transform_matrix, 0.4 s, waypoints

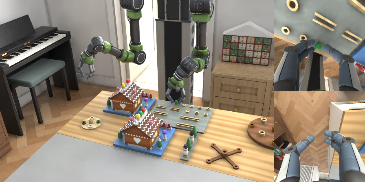R 384 -444 114, 17 -12 -98, -3 99 -13, 25, tips 0 -21 146, 12 21 147, -12 21 147. L 392 164 39, 0 0 -100, 35 -94 0, 24, tips 0 21 145, 12 -20 147, -12 -20 146. Base. Camera 1863 635 951, -79 -39 -48, -41 91 -7
right matrix: -0.985 -0.025 0.169 0.384 -0.046 0.991 -0.122 -0.444 -0.165 -0.128 -0.978 0.114; gripper: 0.025; thumb: 0.000 -0.021 0.146; index: 0.012 0.021 0.147; middle: -0.012 0.021 0.147
left matrix: 0.938 0.348 0.003 0.392 0.348 -0.938 0.000 0.164 0.002 0.001 -1.000 0.039; gripper: 0.024; thumb: 0.000 0.021 0.145; index: 0.012 -0.020 0.147; middle: -0.012 -0.020 0.146
base: 0.000 0.000 0.000

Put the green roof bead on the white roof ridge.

right matrix: -0.985 -0.025 0.169 0.384 -0.047 0.991 -0.123 -0.445 -0.165 -0.129 -0.978 0.114; thumb: 0.000 -0.022 0.146
left matrix: 0.938 0.347 0.004 0.392 0.347 -0.938 0.000 0.164 0.004 0.001 -1.000 0.035; gripper: 0.023
